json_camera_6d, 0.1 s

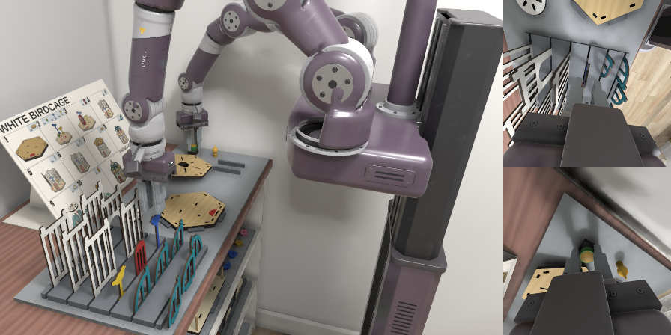R -198 -74 1400, -4 89 45, 87 -20 45, 24. L -209 81 882, -2 89 45, 97 13 -23, 19. Base. Camera 625, 4 -89 -46
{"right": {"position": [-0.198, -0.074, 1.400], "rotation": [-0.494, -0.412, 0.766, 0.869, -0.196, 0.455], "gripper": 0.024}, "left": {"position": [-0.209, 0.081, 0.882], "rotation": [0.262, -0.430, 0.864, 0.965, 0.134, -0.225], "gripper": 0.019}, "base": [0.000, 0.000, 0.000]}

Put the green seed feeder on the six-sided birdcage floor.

{"right": {"position": [-0.198, -0.077, 1.399], "rotation": [-0.493, -0.412, 0.766, 0.869, -0.196, 0.454], "gripper": 0.014}, "left": {"position": [-0.209, 0.081, 0.882], "rotation": [0.262, -0.430, 0.864, 0.965, 0.134, -0.225], "gripper": 0.019}, "base": [0.000, 0.000, 0.000]}
